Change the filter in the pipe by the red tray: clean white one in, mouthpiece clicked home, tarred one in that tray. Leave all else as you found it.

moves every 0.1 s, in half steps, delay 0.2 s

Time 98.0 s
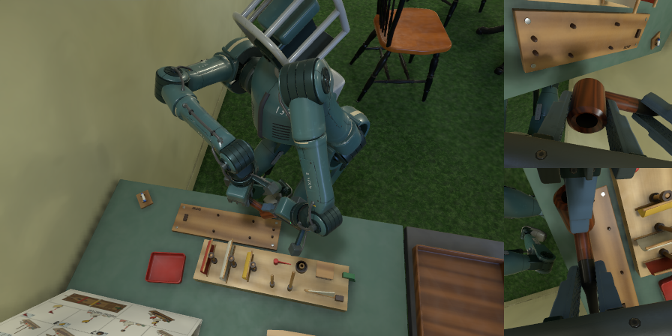C558 R484694347505600499468500405019e435643407 L498704342445573542429434522040e516606365

R479482506
R479482506
R482484506
R486488504
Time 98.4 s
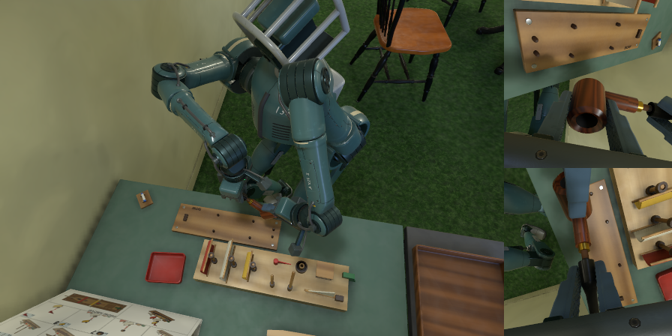C558 R479690348505600498468500405019e433641410 L498704342446573542428434522040e516606365

R492494504
hold
R500498500
hold
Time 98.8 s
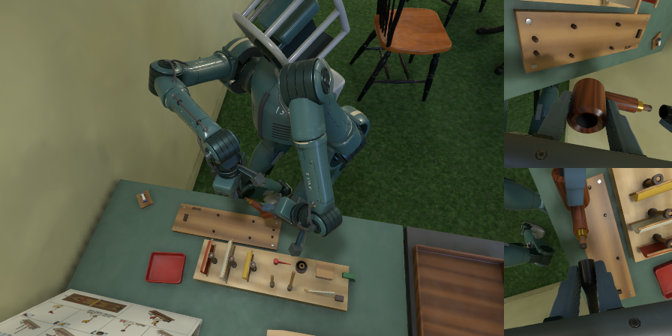C558 R476688349505600498468500405019e431641412 L498704342446573542428434522040e516606365

R500500500
R497500500500502500500
R486500499498508496500
R470502496496516489500
